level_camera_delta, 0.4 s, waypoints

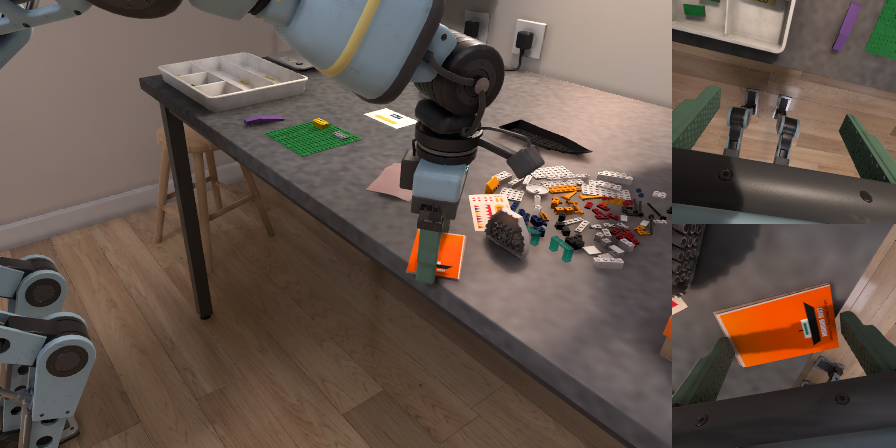R 117 351 530, 0 100 3, -32 3 -95, 98. L -258 141 1016, 0 100 0, 59 0 -81, 110. Camera 365, 0 52 86, 100 0 0

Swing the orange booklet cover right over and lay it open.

R500501500499500501495 L500500500
